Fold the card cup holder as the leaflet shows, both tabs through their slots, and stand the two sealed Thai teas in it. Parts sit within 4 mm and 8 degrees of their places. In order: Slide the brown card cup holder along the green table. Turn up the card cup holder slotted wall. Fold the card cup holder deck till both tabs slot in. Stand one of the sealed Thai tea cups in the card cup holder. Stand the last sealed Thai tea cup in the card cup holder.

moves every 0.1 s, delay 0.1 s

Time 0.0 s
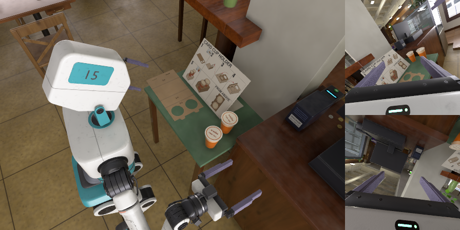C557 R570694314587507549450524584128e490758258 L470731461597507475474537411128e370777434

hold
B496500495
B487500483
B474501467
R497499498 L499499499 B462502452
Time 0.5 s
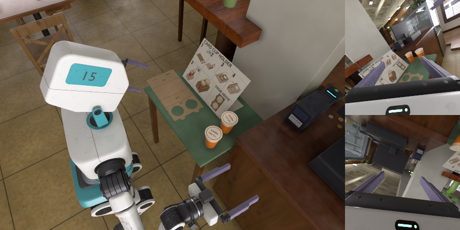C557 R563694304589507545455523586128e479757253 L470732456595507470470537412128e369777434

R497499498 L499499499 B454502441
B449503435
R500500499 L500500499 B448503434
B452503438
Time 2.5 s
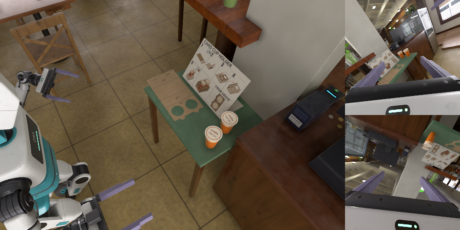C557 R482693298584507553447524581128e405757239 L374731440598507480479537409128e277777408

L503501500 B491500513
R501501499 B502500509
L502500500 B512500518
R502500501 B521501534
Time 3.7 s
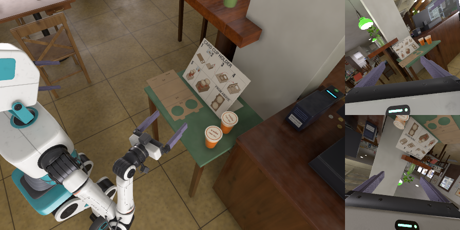C557 R508694380556507582419524553128e461757294 L354732467598507520516537408128e276777399

B510500519
R499500497 L500499499
L501499499
R500500499
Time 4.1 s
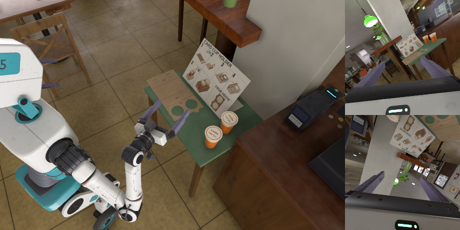C557 R509694386554507584417524551128e464758300 L352731469597507523519537409128e276777398

hold
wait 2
R500501500 L500501500
R500506500e500505500 L500505500e500505500
R500512500e500512500 L500512500e500512500
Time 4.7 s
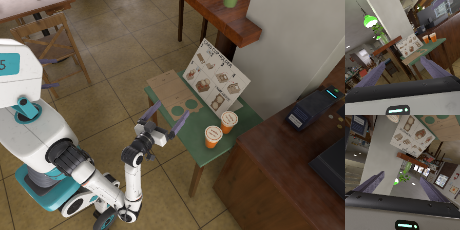C557 R509695386553507584417524551128e464759300 L352732469597507523519537409128e276778398

R500517500e500517500 L500518500e500518500
R500522500e498522501 L500522500e501520498
R500525500e496525501 L500525500e503521496
R500523500e498522501 L500523500e502520498
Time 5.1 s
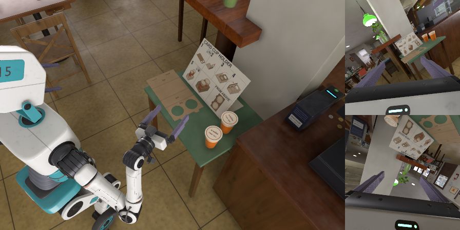C557 R509706386553507584417524551128e463768300 L352744469597507523519537409128e277787397

R500520500e500520500 L500520500e500520500
R500519500e501519500 L500519500e499519501
R500520500e500519500 L500520500e499519500
R500519500e501518500 L500519500e499519501
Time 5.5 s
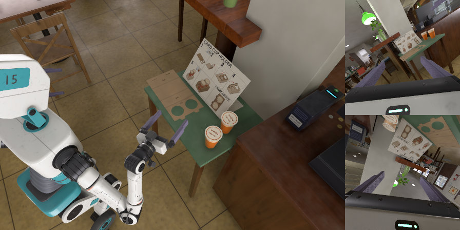C557 R509714386553507584417524551128e463777300 L352751469597507523519537409128e277796397

R500518500e501518500 L500518500e499520502
R500520500e500520500 L500520500e500520500
R500520500e500520500 L500520500e500520500
R500519500e501519500 L500519500e500520501
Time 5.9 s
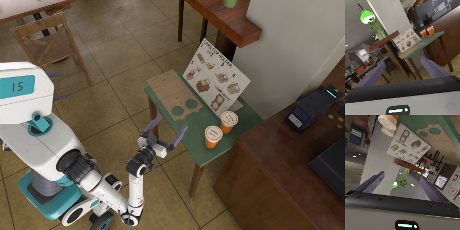C557 R509722386553507584417524551128e463786300 L352760469597507523519537409128e277805397

R500519500e501519500 L500519500e500520501
R500520500e500520500 L500520500e500520500
R500518500e501518499 L500518500e498519502
R500513500e505513498 L500513500e496518505
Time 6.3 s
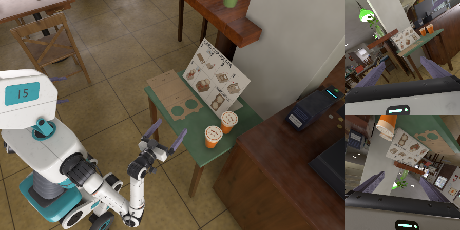C557 R509731386553507584417524551128e463795300 L352769469597507523519537409128e277814397

R500506500 L500506500e497510504
hold
hold
hold
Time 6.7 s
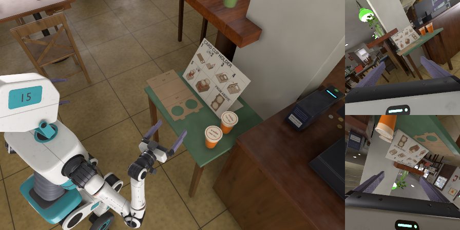C557 R509732386553507584417524551128e464796300 L352770469597507523519537409128e276816399

hold
R504501508500496512493 L517507504493502500500
R507501516499492523486 L534512507485504501500
R507500517499493527500 L539514508483504501500
